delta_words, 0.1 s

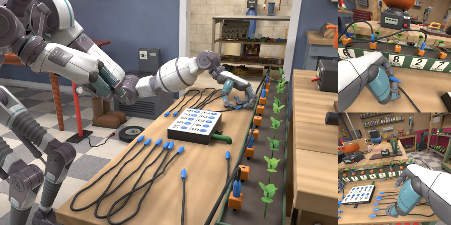R -146 215 664, 39 77 51, 81 -1 -59, 50, tips 22 10 154, 21 106 154, 9 55 93. L 267 408 1068, -5 77 -64, -100 1 9, 12, tips 25 -38 134, 25 -85 135, 8 -54 93. Base. Camera 409, 0 37 93, 100 0 0

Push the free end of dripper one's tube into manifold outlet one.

R right 0 open 1t500500500m500500500 L up 5 close 1t500499500i500501500m500500500 B500500500
